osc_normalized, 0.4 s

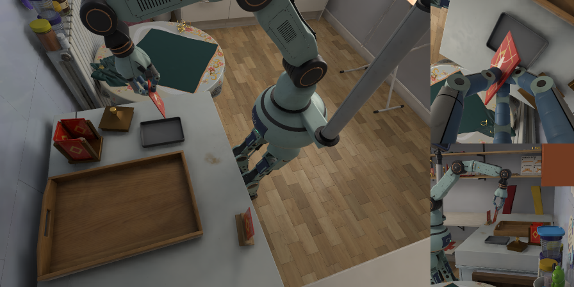R 529 -19 257, -26 1 -97, 97 -5 -26, 0, tips 0 -9 147, 5 4 146, -6 4 146. Base. Camera 509 526 775, -21 -49 -85, -96 28 7

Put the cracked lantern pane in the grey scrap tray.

[-0.224, -0.026, -0.427, 0.002, 0.105, 0.012, 0.86, 0.000, 0.000, 0.000, 0.000, 0.000, 0.000, 0.000, 0.000, 0.000, 0.000, 0.000, 0.000]
